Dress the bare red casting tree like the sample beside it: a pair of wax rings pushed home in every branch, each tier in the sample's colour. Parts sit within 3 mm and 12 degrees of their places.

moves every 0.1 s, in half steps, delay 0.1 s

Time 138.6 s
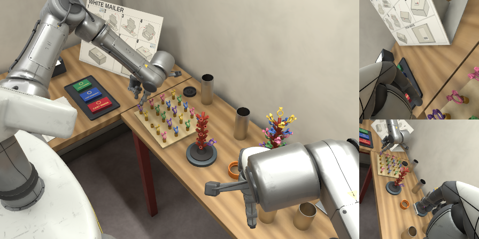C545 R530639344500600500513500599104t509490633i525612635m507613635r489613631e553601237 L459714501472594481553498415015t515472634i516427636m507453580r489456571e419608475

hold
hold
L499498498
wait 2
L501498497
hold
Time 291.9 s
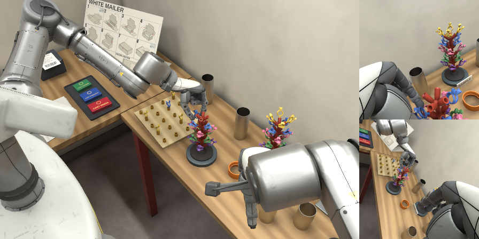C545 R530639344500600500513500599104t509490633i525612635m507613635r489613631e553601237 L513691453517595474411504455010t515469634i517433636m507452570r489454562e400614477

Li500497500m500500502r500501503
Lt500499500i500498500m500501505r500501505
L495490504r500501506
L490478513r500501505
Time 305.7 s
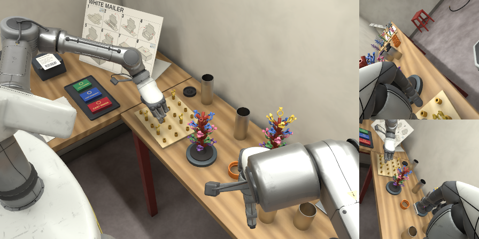C545 R530639344500600500513500599104t509490633i525612635m507613635r489613631e553601237 L477713472518598506448504586012t515469635i516429635m507453580r489457571e381627475

hold
hold
hold
L499498498
hold
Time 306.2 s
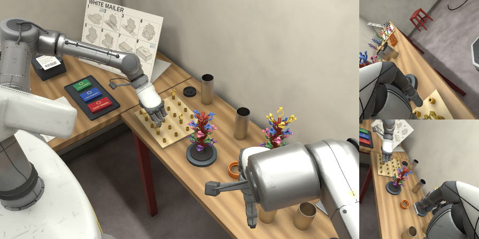C545 R530639344500600500513500599104t509490633i525612635m507613635r489613631e553601237 L476716471518598507448503586012t515469635i516429635m507453580r489457571e381628475

L501498497
hold
hold
hold
L499520498
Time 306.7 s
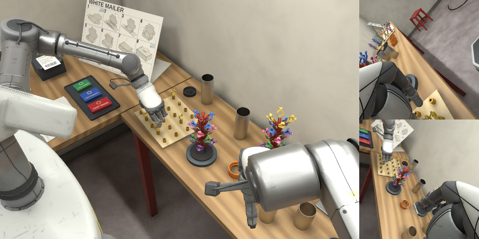C545 R530639344500600500513500599104t509490633i525612635m507613635r489613631e553601237 L476716471518598507448503586012t515469635i516429635m507453580r489457571e381628475

L499542498
L499544498
L499532498
L499516498
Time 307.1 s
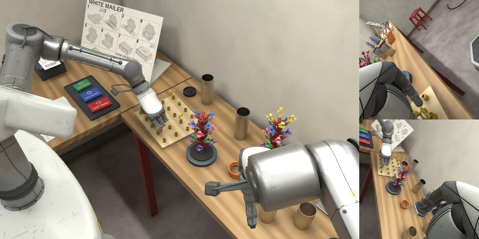C545 R530639344500600500513500599104t509490633i525612635m507613635r489613631e553601237 L477723471518598507448503586012t515469635i516429635m507453580r489457571e383632476

hold
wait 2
Lt500497499i500501500
Lt501494499i500504500
Lt501495500
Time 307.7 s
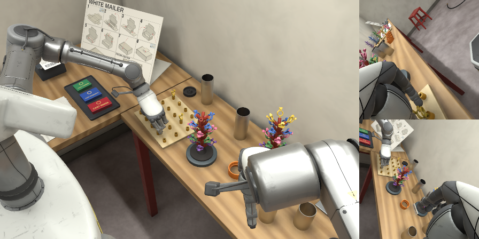C545 R530639344500600500513500599104t509490633i525612635m507613635r489613631e553601237 L477725471518598507448503586012t515469634i516429635m507453580r490457571e383633476

Li501505500
Lt500499499i501503499
Lt500494498i501506498m500500497r500499498
L497496499t500493498r500500497
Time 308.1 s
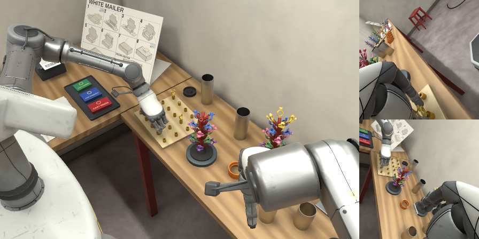C545 R530639344500600500513500599104t509490633i525612635m507613635r489613631e553601237 L477725471518598507448503586007t516466635i517432636m507453580r489457571e383633476

L497482499i500506498m500500496r500500497
L499466498500498500500m500500497r500500497
L501448497502496504500m500500497r500500497e500470500
L502440495504494509500t501493498m500500497r500500497e502460499
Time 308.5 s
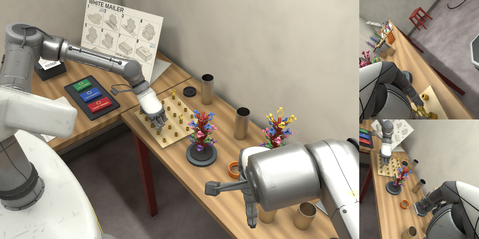C545 R530639344500600500513500599104t509490633i525612635m507613635r489613631e553601237 L477721471518598507448503585006t516465634i517433635m507453576r489456567e382631476

L505444491506488515500e509462500
L509452490507484521500t501493498i501505499m500500497r500499497
L513456485508480523500
L516458482509478525500t501494499i501506499m500499497
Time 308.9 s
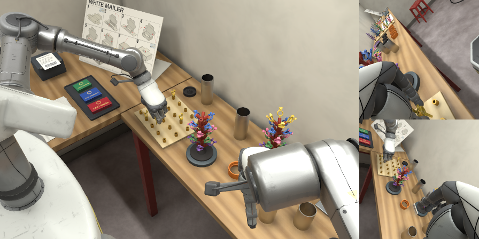C545 R530639344500600500513500599104t509490633i525612635m507613635r489613631e553601237 L477710470507599512441494581006t516465634i517433635m507452572r489456564e383623475

L518456481509476525500r499499499
L521454478509472525500
L527450471508470523500
L530448469507468521500
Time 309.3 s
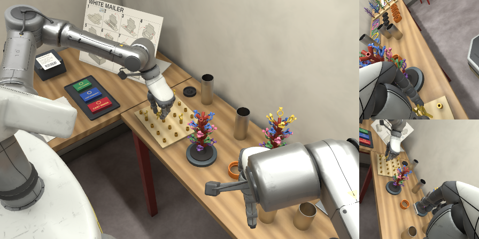C545 R530639344500600500513500599104t509490633i525612635m507613635r489613631e553601237 L480701467486597517430478568007t516465634i517433636m507451569r489455562e389618476

L534448468505464522500
L537446464504462520500
L540446461505460515500e560470498
L540446461507458512500
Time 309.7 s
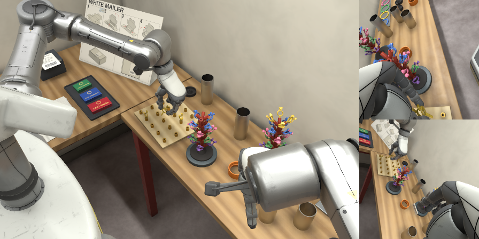C545 R530639344500600500513500599104t509490633i525612635m507613635r489613631e553601237 L487689460466593515420463547007t516465634i517433636m507451569r489455562e400614477

L542446462508458508500
L544450461507458506500
L544452461510458502500
L547454462513458499500
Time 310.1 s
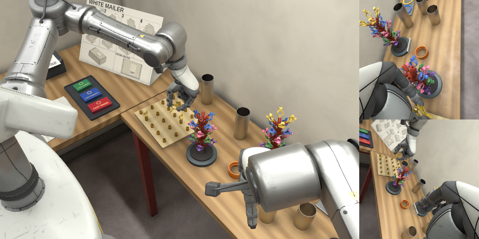C545 R530639344500600500513500599104t509490633i525612635m507613635r489613631e553601237 L496678451456590508412456519007t516465634i517433636m507451569r489455562e412607476

L547456462514458498500
L548458464516458497500
L548462466522458495500
L547466468524460494500
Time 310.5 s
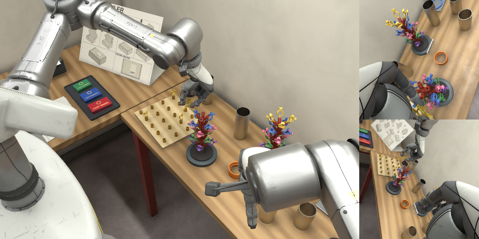C545 R531639344500600500513500599104t509490633i525612635m507613635r489613631e553601237 L507669444455589503411456486007t516465634i517433636m507451569r489455562e425602472

L548468470529460496500e582464462
L549474472531458497500
L552478475537456499500
L550486480538458503500
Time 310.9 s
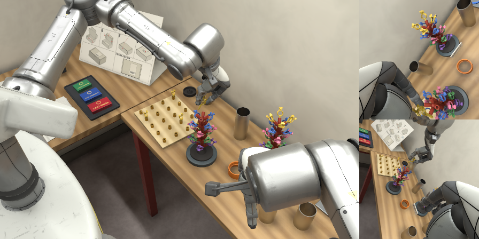C545 R531639344500600500513500599104t509490633i525612635m507613635r489613631e553601237 L518662437456590508420465451007t516465634i517433636m507451569r489455562e442594465

L549494487543458508500e613480418
L547504493544458511500e614468396
L540516502544462516500e608466378
L532526512543464518500e603482372
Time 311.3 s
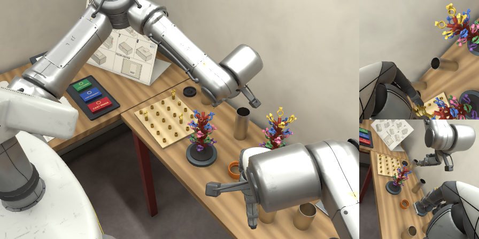C545 R531639344500600500513500599104t509490633i525612635m507613635r489613631e553601237 L529661435447583518443481420007t516465634i517433636m507451569r489455562e465589447

L519542522539468520500e592512386
L503552531532474519500e572540420
L485558531521482513500e542548466
L472556525510490507500e521542497
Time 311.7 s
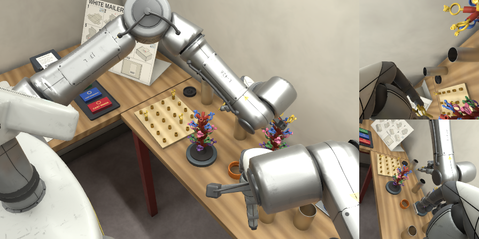C545 R531639343500600500513500599104t509490633i525612635m507613635r489613631e553601237 L533669439431568525466500406007t516465634i517433636m507451569r489455562e483589425

L469542518504496505500
L474526509
L484512503
hold
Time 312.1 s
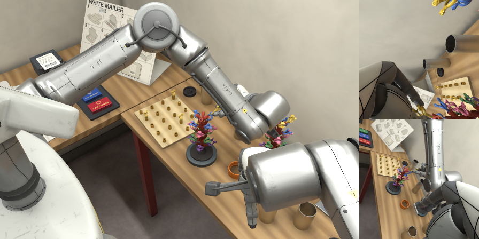C545 R530639344500600500513500599104t509490633i525612635m507613635r489613631e553601237 L528678443427564525470503405007t516465634i517433636m507451569r489455562e485595425

hold
L498500501
L496500500501500497500
L495500498511500495500
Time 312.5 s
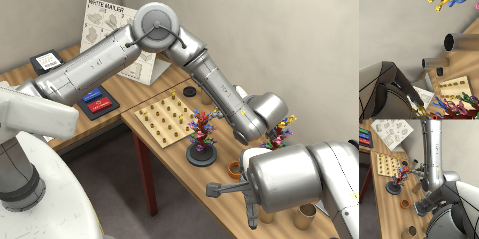C545 R531639343500600500513500599104t509490633i525612635m507613635r489613631e553601237 L528679443427564525470503405007t516465634i517433636m507451569r489455562e485595426

L492500497520498491500
L491504495515498494500
L491506500
L490508502
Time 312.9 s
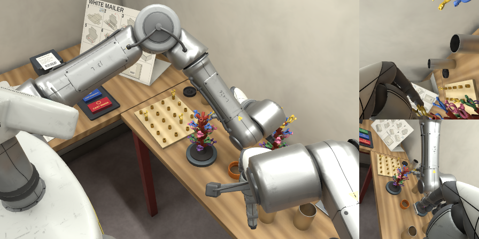C545 R531639343500600500513500599104t509490633i525612635m507613635r489613631e553601237 L527679443430564530471514405007t516465634i517433636m507451569r489455562e486595424

L491506504500500500500
hold
L496500500
hold
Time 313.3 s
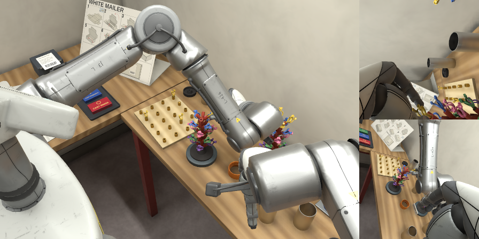C545 R531639344500600500513500599104t509490633i525612635m507613635r489613631e553601237 L526681443430564531471514405007t516465634i517433636m507451569r489455562e486596424

hold
hold
hold
L495498502
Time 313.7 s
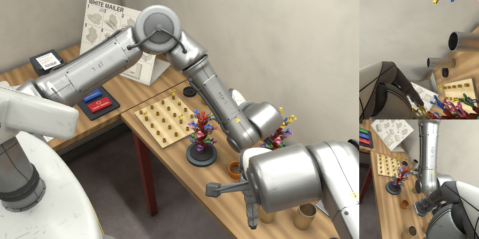C545 R531639343500600500513500599104t509490633i525612635m507613635r489613631e553601237 L526681443430564531471514405007t516465634i517433636m507451569r489455562e486596424

hold
hold
hold
L494502501501500502500
L492508501502500505500
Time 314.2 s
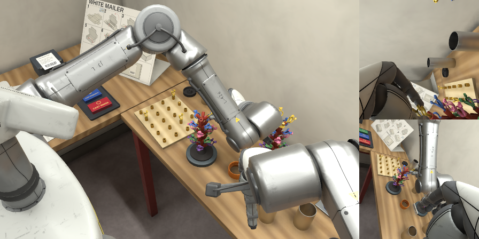C545 R531639343500600500513500599104t509490633i525612635m507613635r489613631e553601237 L526681443430564531471514405007t516465634i517433636m507451569r489455562e486595425

L492510501502500505500
L493508503502500505500
hold
hold
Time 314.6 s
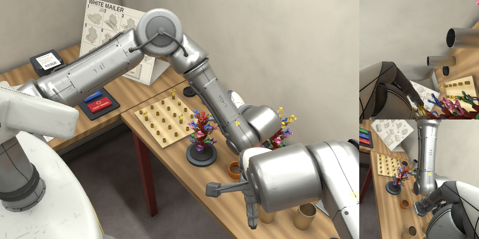C545 R531639343500600500513500599104t509490633i525612635m507613635r489613631e553601237 L525683444427561532471514405007t516465634i517433636m507451569r489455562e487598424

hold
Lt501497499i500503499
Lt500501500i500501500
Li500499500
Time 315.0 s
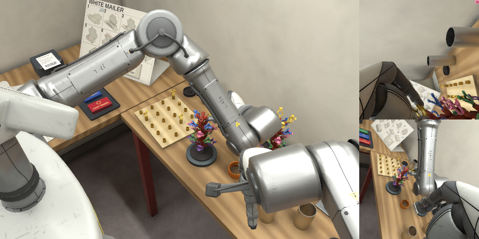C545 R531639343500600500513500599104t509490633i525612635m507613635r489613631e553601237 L525683444427560532471514405007t516465634i517432636m507451569r489455562e487598424

hold
Lt500501500i500499500
Li500499500
Lt500502500i500497500
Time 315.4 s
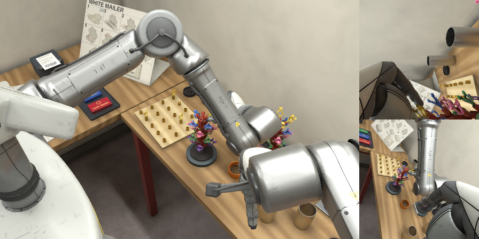C545 R531639343500600500513500599104t509490633i525612635m507613635r489613631e553601237 L525683444427560532471514405009t516466634i517431636m507451569r489455562e487598424

Lt500502500i500498500m500500501r500500501
Lt500502500i500499500m500500502r500501505
Lm500503505r501502507
L503492497m500501504r501501506
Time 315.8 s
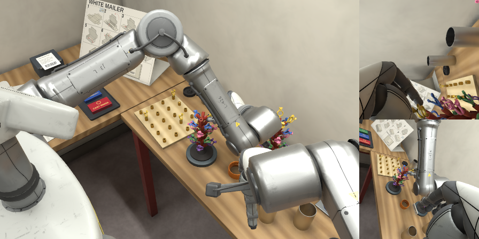C545 R531639343500600500513500599104t509490633i525612635m507613635r489613631e553601237 L524683444427560532471514405012t515469634i517429636m507452570r489455564e487598424

L513480494r500501504
L517470495499498498500m500500502
L517468495498496496500m500500502e505488481
L500474500496490491500m500500502r500500501e497470479
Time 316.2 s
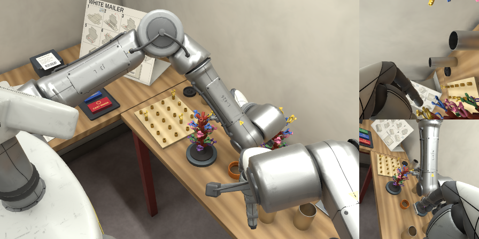C545 R531639343500600500513500599104t509490633i525612635m507613635r489613631e553601237 L527679443427560531471514405012t515469634i517429636m507453574r489457570e488597423

L470484511492482482500m499500502e479460507
L440496526490472472500i499501500m499500502e456458545
L415508540491466469500m500500502e439460570
L402518550491466469500m500500502e426474589
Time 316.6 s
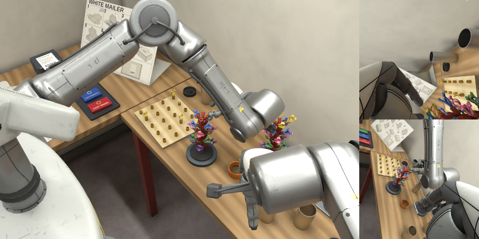C545 R531639343500600500513500599104t509490633i525612635m507613635r489613631e553601237 L523677444432571519485512402012t515469634i517429636m507453577r489457571e483588425

L398526556494466472500m500500502e418486593
L398534562496466476500m500499502
L402540565497468479500
L403546569500470480500
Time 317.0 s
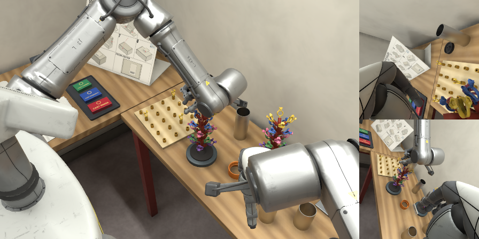C545 R530639344500600500513500599104t509490633i525612635m507613635r489613631e553601237 L502683456446584500513508401012t515469634i516429636m507453579r489457571e465583444

L405550572502472484500e413538582
L411556576501474487500e408556584
L414562579501476488500e410564574
L423564578503478488500e417566560
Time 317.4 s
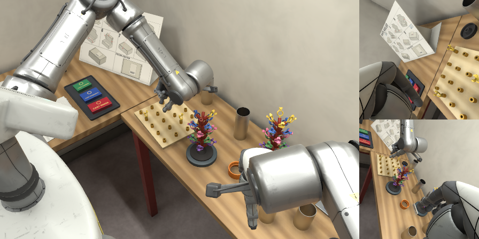C545 R531639343500600500513500599104t509490633i525612635m507613635r489613631e553601237 L483694470459590490534505406012t515469634i516429636m507453580r489457571e446590461

L432562574504482489500e426568550
L443558564504484494500e438562538
L457550552502488495500
L472542536503492497500
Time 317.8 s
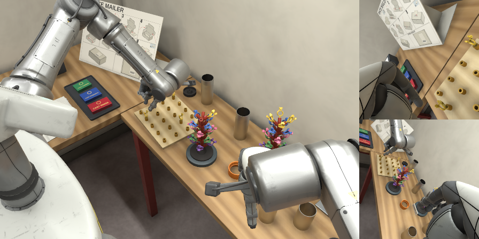C545 R530639344500600500513500599104t509490633i525612635m507613635r489613631e553601237 L469708486467593486548504412012t515469634i516429636m507453580r489457571e429604472

L486530519
L494518507
L498506501
hold
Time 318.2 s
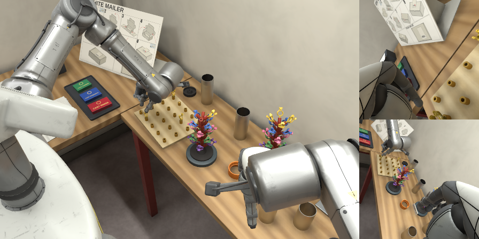C545 R531639344500600500513500599104t509490633i525612635m507613635r489613631e553601237 L465715492469594485551504414012t515469634i516429636m507453580r489457571e427609474

hold
hold
L499498498
L501498497
hold
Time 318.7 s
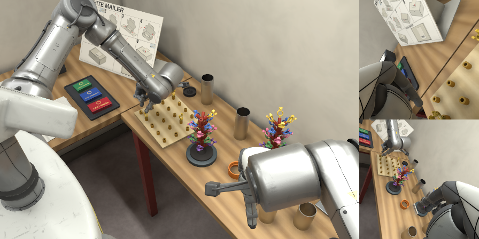C545 R530639344500600500513500599104t509490633i525612635m507613635r489613631e553601237 L465716492469594486551504414012t515469634i516429636m507453580r489457571e427609474

hold
L499498498
hold
L499502498
L499522498
L497542497499500498500
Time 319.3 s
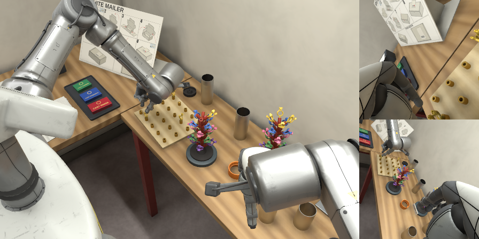C545 R530639344500600500513500599104t509490633i525612635m507613635r489613631e553601237 L465716491469594486551504414012t515469634i516429636m507453580r489457571e427609474

L497544499
L497532499
L499514498
hold
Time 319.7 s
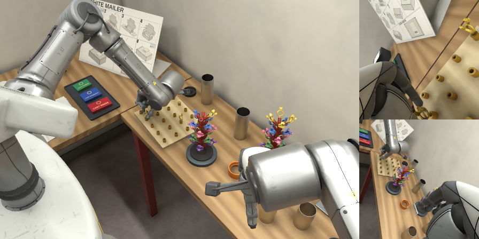C545 R531639344500600500513500599104t509490633i525612635m507613635r489613631e553601237 L465724491469594485551503414012t515469634i516429636m507453580r489457571e430615474

L497498499
hold
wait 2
Lt501497500i501505500
Lt501495500i501506500
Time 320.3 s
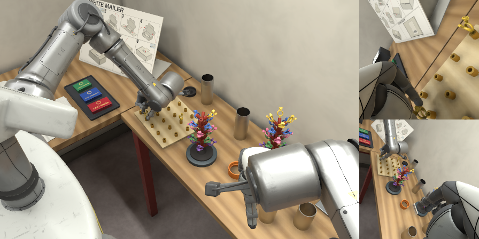C545 R531639344500600500513500599104t509490633i525612635m507613635r489613631e553601237 L465725491469594485551503414012t515469634i516429636m507453580r489457571e430615474

Li501507500
Lt500499500i500503499
Lt500495498i501507497m500500498r500500498
Lt501492497i501508497m500500496r500500497
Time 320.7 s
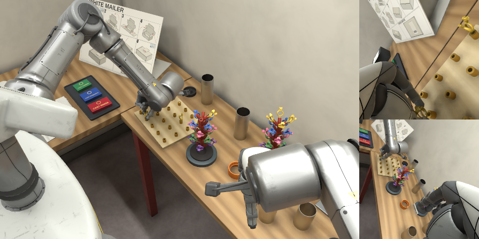C545 R530639344500600500513500599104t509490633i525612635m507613635r489613631e553601237 L465725491469594485551503414008t516467635i517434636m507453580r489457571e430615474

L499490498t501491497r500500497
L499476498t501491498m500500497r500500497
L503458501t501492499m500500497r500500497
L513444505499502498500t500493498m500500497r500500497e499466494
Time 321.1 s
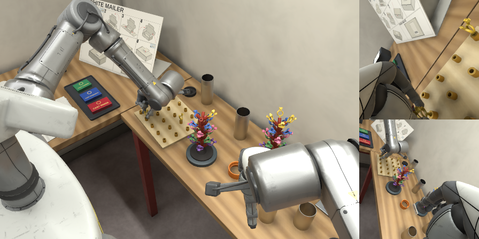C545 R531639344500600500513500599104t509490633i525612635m507613635r489613631e553601237 L465723491469594485551503414007t516466634i517435635m507452576r489457568e429614474

L533438512496508495500t501492498m500500497r500499497
L559444516491518489500
L575452517488528481500t501492498m500500497r500499498
L580460513483538477500
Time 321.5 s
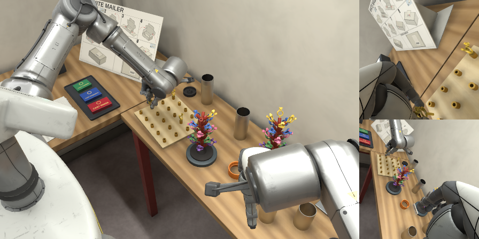C545 R530639344500600500513500599104t509490633i525612635m507613635r489613631e553601237 L473711493472595484545498411007t516466634i517435635m507452573r489456564e428607473

L575464507480546474500t501492498m500500498r500499499
L567466499478548475500e478486501
L559468494477548477500
L554468489478550479500
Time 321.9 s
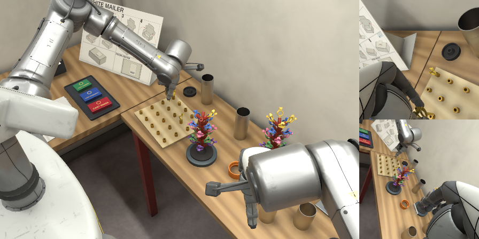C545 R530639344500600500513500599104t509490633i525612635m507613635r489613631e553601237 L490703495482596477514479403007t516466634i517435635m507452570r489455562e424604473

L549470487480550480500
L545470483482550484500
L540470481483550486500
L538470477484548488500e502498499
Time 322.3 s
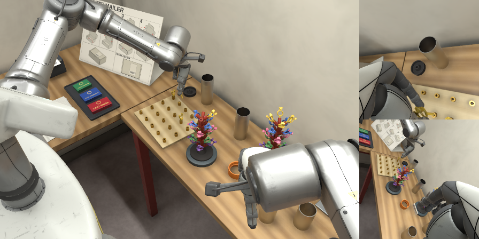C545 R530639344500600500513500599104t509490633i525612635m507613635r489613631e553601237 L501697492484594469475466410007t516466634i517435635m507452570r489455562e420603473

L534468474485548487500e502498499
L533466470487550486500e502498499
L528468470490550487500
L528466468492550486500
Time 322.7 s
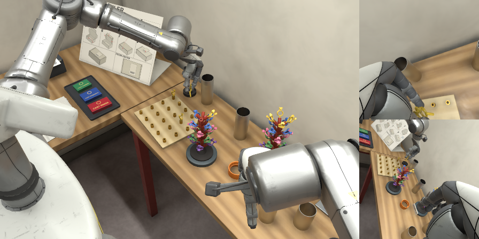C545 R531639344500600500513500599104t509490633i525612635m507613635r489613631e553601237 L509690487480592465441461430007t516466634i517435635m507452570r489455562e420602473

L524468465493550484500
L523466462492550482500
L517468460493548479500
L515468460492546477500
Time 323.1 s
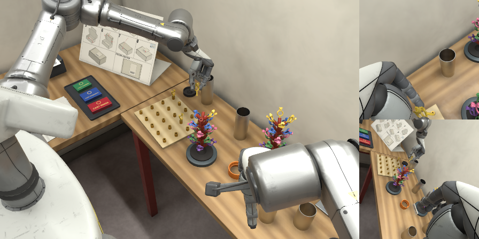C545 R531639344500600500513500599104t509490633i525612635m507613635r489613631e553601237 L515683479478592468415466459007t516466634i517435635m507452570r489455562e419603474

L512468458491546475500
L511472456491546474500e489518505
L509476455490544472500e492522506
L504480455488538473500
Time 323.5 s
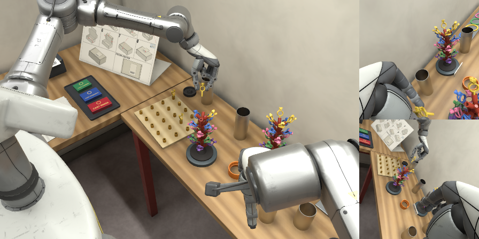C545 R530639344500600500513500599104t509490633i525612635m507613635r489613631e553601237 L519677471484594470402482493007t516466634i517435635m507452570r489455562e416606475

L498492455488532477500
L494504457489526481500
L494512461492518486500
L493518470495508493500
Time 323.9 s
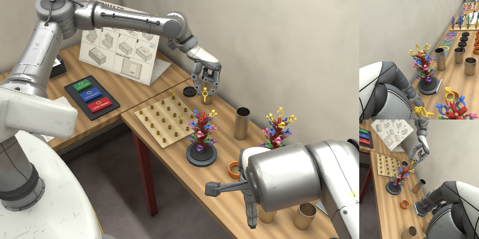C545 R530639344500600500513500599104t509490633i525612635m507613635r489613631e553601237 L520675461493594466402500518007t516466634i517435635m507452570r489455562e413612476

L494516481497502497500
L496508491
hold
hold
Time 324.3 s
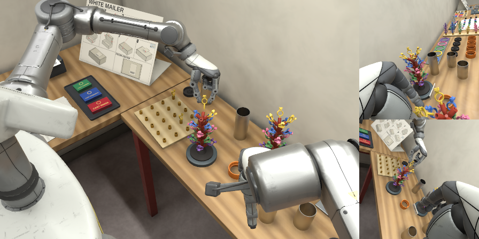C545 R531639344500600500513500599104t509490633i525612635m507613635r489613631e553601237 L519678457495593464403504522007t516466634i517435635m507452570r489455562e412615477

hold
L500500496504506509500
L504504494507510516500
L504504494506508513500
L499504492
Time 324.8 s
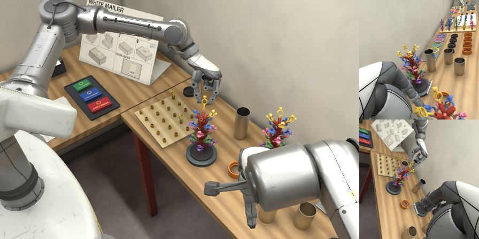C545 R530639344500600500513500599104t509490633i525612635m507613635r489613631e553601237 L520679456488594466403497526007t516466634i517435635m507452570r489455562e416614477

L495506493
L495506493
L496504495
hold
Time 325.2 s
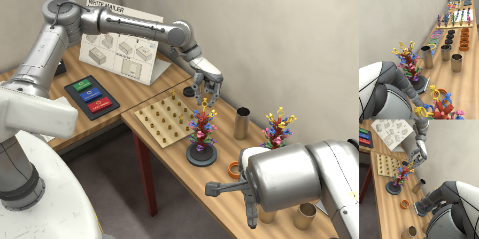C545 R530639344500600500513500599104t509490633i525612635m507613635r489613631e553601237 L519680455486594468404495527007t516466634i517435635m507452570r489455562e417614476

hold
hold
L496502495498500501500
L495506493495500502500
